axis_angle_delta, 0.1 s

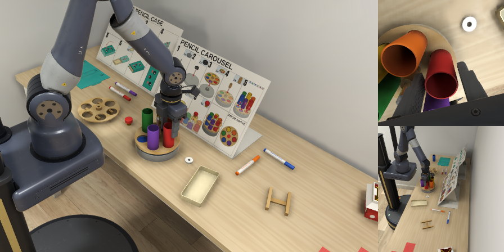R 367 -169 116, -1 0 -100, -9 -100 0, 47. Base. Camera -305 -831 907, 59 50 -63, 69 -72 7

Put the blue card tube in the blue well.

position: 0.1 0.1 1.5
